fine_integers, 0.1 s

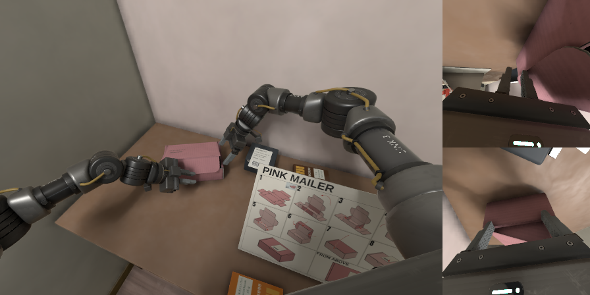R 640 -143 84, 5 48 -88, -100 6 -3, 100. L 539 5 81, 16 -75 -64, 95 -5 30, 20. Base. Camera 125 -17 654, 68 -15 -72, -22 -98 0
63976,-14275,8431,-18759,19785,4491,9973,53932,460,8117,17837,14721,-5003,2041,0,0,0

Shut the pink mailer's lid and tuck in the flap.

63761,-14319,7407,-18951,20015,4737,9999,53849,387,5526,17842,15068,-5464,2050,2,0,2
